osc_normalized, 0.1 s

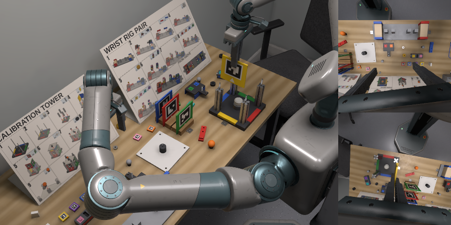R 484 -136 308, 1 0 -100, -17 98 0, 4. L 541 420 259, 0 0 -100, -29 96 0, 128. Base. Camera -248 848 1275, 53 -46 -71, -68 -73 -3

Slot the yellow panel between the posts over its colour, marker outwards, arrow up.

[0.003, -0.001, -0.023, 0.000, 0.008, -0.007, 1.00, 0.000, 0.000, 0.000, 0.000, 0.000, 0.000, -1.00, 0.000, 0.000, 0.000]
